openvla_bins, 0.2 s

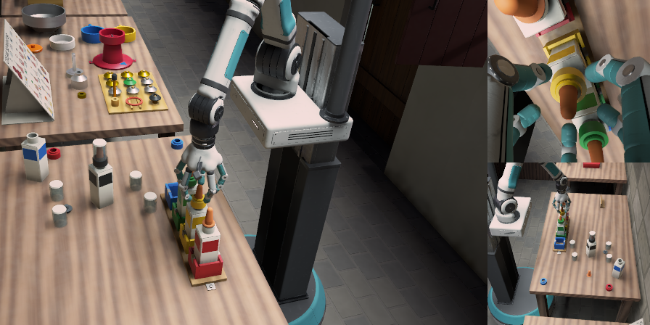R -120 74 1433, -11 82 56, -53 -53 66, 65, tips 0 -40 147, 38 -13 147, 24 33 146, -24 33 146, -39 -12 146. Base. Camera 1093, 11 -82 -56

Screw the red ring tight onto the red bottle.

124 97 116 128 123 125 104 128 128 128 128 128 128 128 128 128 128 128 128 128 128 128 128 128 128
